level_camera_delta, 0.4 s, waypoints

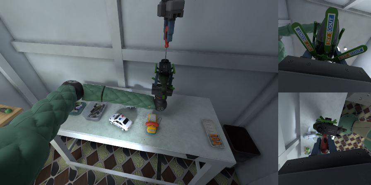R 120 123 511, 6 100 -1, 23 -3 -97, 22. L 124 288 488, -1 -100 0, -99 1 15, 57. Base. Head 9 39. Camera 684, 0 64 77, 100 0 0

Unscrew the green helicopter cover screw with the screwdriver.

R499502501493396502479 L500497500500500500490 B500500500
